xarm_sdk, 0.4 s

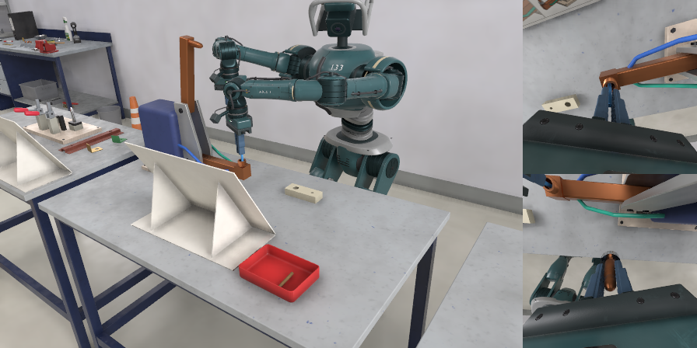R 426 -167 236, 0 0 -100, 51 -86 0, 19. L 525 8 153, 0 -1 -100, -23 -97 1, 7. Base. Camera 1266 1132 710, -53 -73 -44, -79 61 -6
right.set_servo_cartesian([425.6, -167.1, 236.2, -179.9, 0.0, 31.0])
right.set_gripper_position(146)
left.set_servo_cartesian([524.6, 7.7, 153.3, 179.6, -0.1, -13.5])
left.set_gripper_position(52)
base.move(0.0, 0.0, 0.0)

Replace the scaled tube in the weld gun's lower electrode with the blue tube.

right.set_servo_cartesian([425.4, -167.0, 237.1, -179.9, 0.0, 31.0])
right.set_gripper_position(8)
left.set_servo_cartesian([524.3, 8.1, 143.0, 179.5, -0.1, -13.4])
left.set_gripper_position(0)
base.move(0.0, -0.1, 0.0)
